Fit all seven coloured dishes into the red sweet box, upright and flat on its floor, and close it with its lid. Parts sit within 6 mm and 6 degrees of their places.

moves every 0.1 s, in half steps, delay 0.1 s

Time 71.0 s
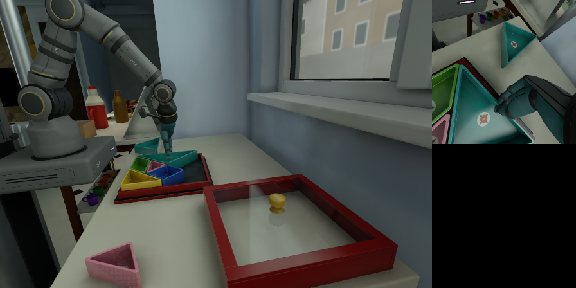C517 R454563431508591459480541589001t512532605i517545605m504546605e405454413

hold
hold
hold
R500498500
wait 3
R500502500t500506498i500497499m500498499
Rt500499500i500499500m500499500
Ri500501500m500501500
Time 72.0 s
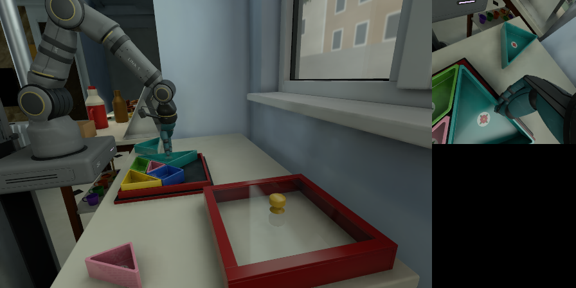C517 R453563431508591459480541589001t512531605i517545605m504546605e405454414

R500500500t500499500i500503500m500502500
R500498500t500499499i500504500m500504500
R500496500t500498499i500505500m500505500
R500486500t500496500i500508501m500508501
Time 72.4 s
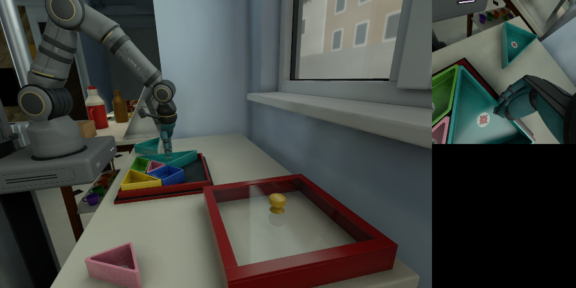C517 R453563431508591459480542589006t512528605i517546605m504547605e405454414

R500474500t500497500m500505501
R501454497t500497500i501506500m500504500
R503442490502504499500i501502500
R506448470507516495500t501499500
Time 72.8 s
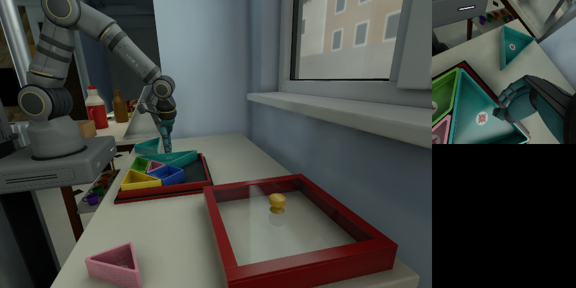C517 R453559431508591459480542589016t512525604i517554605m504554605e403453414

R512462445512530491500
R517480413517548489500
R523490389522562485500
R527496375524570485500
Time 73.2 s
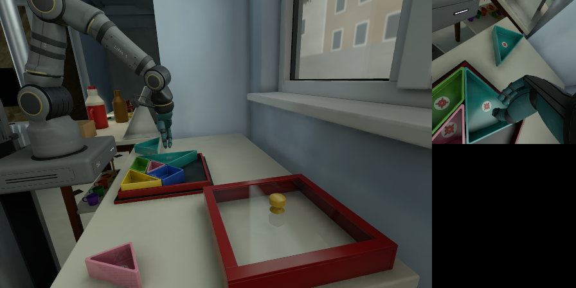C517 R455553422505593464498536593017t513524604i518554605m504554605e396450411

R526498369524574485500
R526498367523576487500
R525500365522578490500
R527498364521578492500
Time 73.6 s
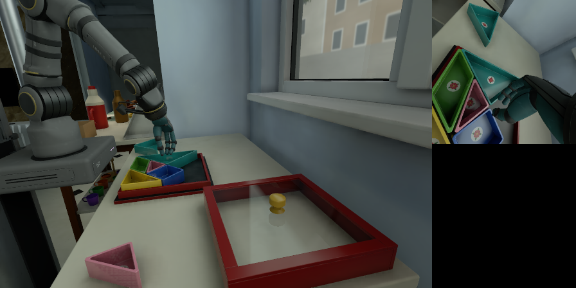C517 R459553402500597476538522590017t513524604i518554605m504554605e395450406

R528500366519578495500
R526504369518578498500e527518464
R525510376517574500500
R520514399513560500500
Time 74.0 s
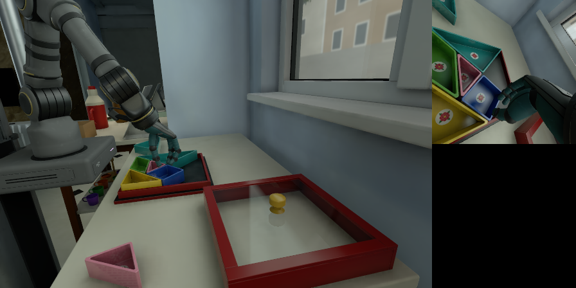C517 R463553381495599489573512567017t513524604i518554605m504554605e398452399

R516514426509544501500
R508510459
R504506482502512499500
hold
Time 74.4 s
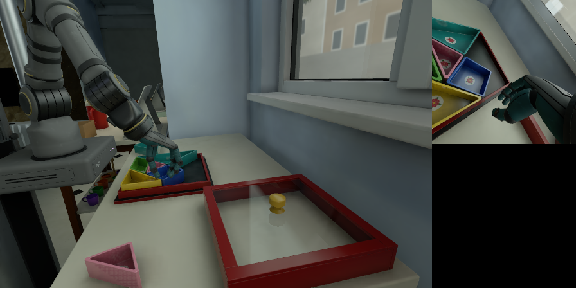C517 R465555370492600495587509548017t513524604i518554605m504554605e402455395

hold
R500500500
hold
B499497500
B497487500
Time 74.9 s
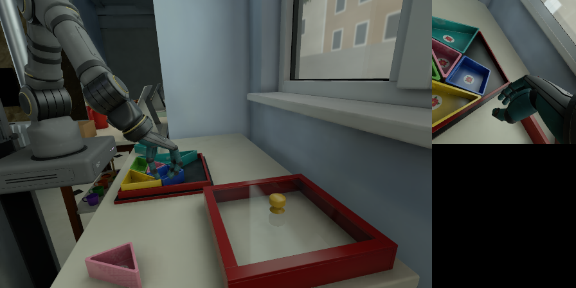C517 R465555370493600496588508547017t513524604i518554605m504554605e402455394

B494473500
B491459500
B488448500
B487441500
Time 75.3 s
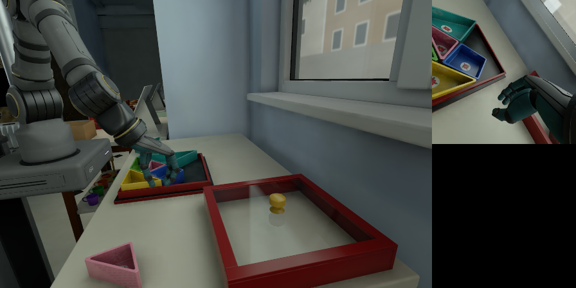C517 R465555357493600495588509547017t513524604i518554605m504554605e402455384

B486438501
B486440501
B487445500
B490454500
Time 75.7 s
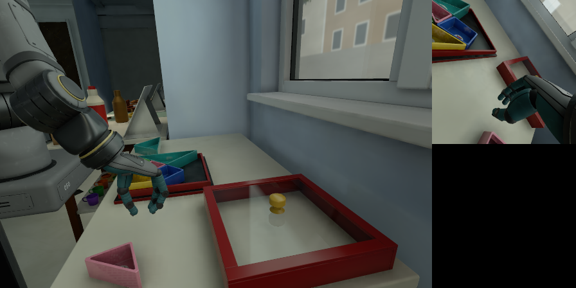C517 R464555332493600496588508548017t513524604i518554605m504554605e401455360

B493466500
B496481500
hold
hold
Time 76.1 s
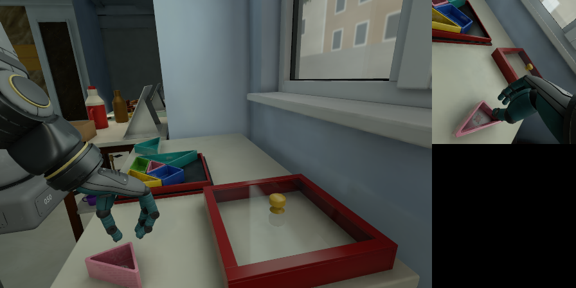C517 R464555319493600496588508548017t513524604i518554605m504554605e400455345

hold
hold
hold
hold
